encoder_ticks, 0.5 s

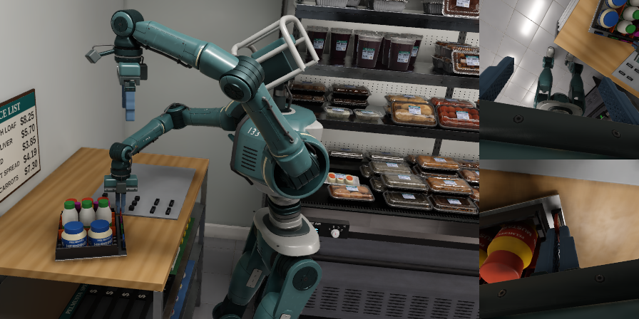R joints 76 51 -93 94 -99 74 -45, 480 -256 56, 2 5 -100, -100 1 -2, 4. L joints 145 11 -127 55 -35 106 -146, 481 124 520, 0 0 -100, 0 -100 0, 110. Torso joints 473. Base. Camera 573 1338 850, -29 -89 -35, -96 28 7
2909,2627,993,3119,924,2891,1536,4,3694,2172,601,2676,1648,3250,383,110,473,0,0,2048

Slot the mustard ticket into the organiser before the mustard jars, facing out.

2929,2601,954,3112,904,2899,1566,0,3693,2170,601,2671,1648,3253,382,110,471,0,0,2048
